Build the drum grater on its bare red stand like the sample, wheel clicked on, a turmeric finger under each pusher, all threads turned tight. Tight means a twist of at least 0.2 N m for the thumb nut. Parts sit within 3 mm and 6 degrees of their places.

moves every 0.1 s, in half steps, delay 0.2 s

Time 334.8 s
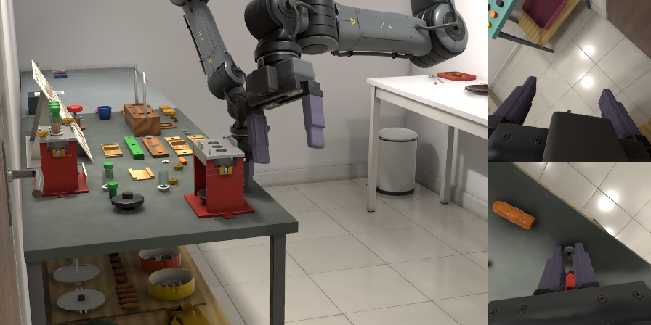C516 R500642714500600500589500454017e462517756 L517568506509588454428538558094e586532582

R500394500500486500500e473444539
R498390498500486500500e477444537
R488394486500486500500e477450523
R473404471500484500500e474460503
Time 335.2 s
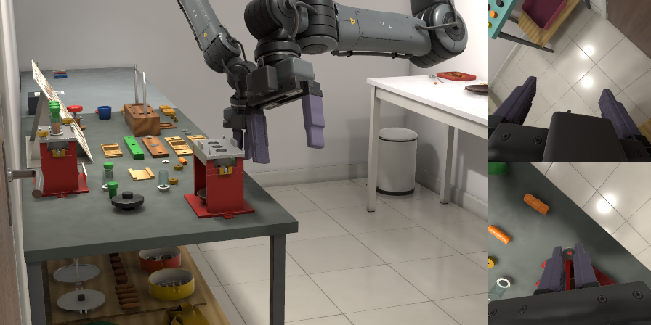C516 R500622714500600500593500462017e457508762 L517567506509588454428538558094e586532582

R458424451500484500500
R448446442502486500500
R456466449502490500500
R471480467
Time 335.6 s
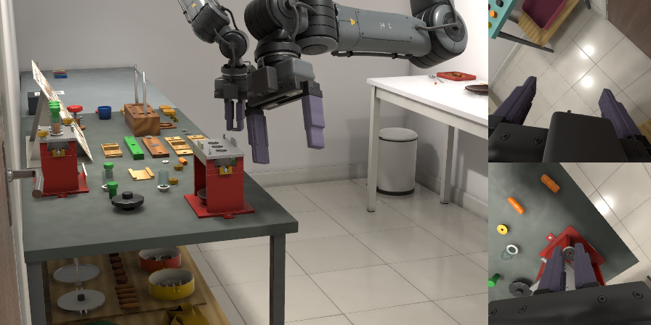C516 R491602705500600499597500474017e450498761 L517568506509588454428538558094e586533582

R488490484500498500500
hold
R500500500
hold
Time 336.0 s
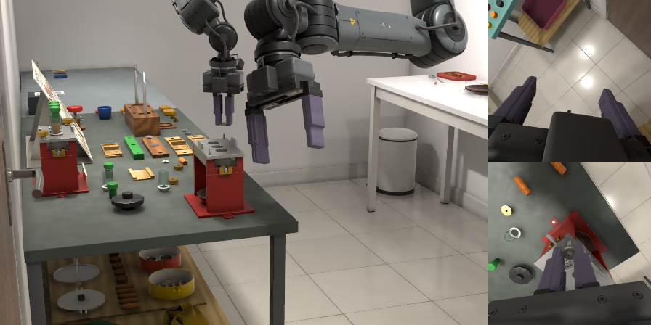C516 R487599701500600500597500476017e448498758 L517568506509588454428538558094e586533582

hold
R500504500
R500508500
R500510498
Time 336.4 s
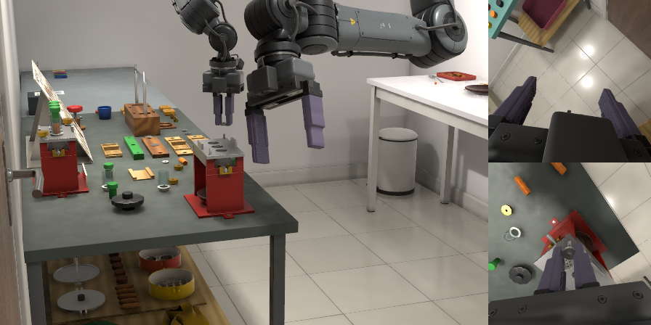C516 R487600701500600500597500476017e448498758 L517568506509588454428538558094e586533582

R500512498
R500512500
R500510502
R500510500
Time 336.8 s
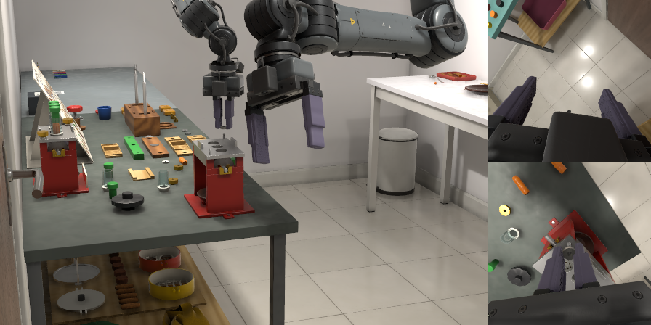C516 R487602701500600500597500476017e449499758 L517568506509588454428538558094e586533582

R500512500
R500512500
R500512500
R500510500
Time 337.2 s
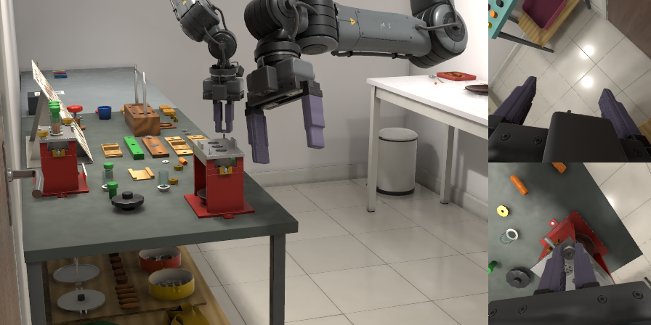C516 R487604701500600500597500476017e449500758 L517568506509588454428538558094e586533582

R500510500
R500512500
R500512500
R500510500e498500492
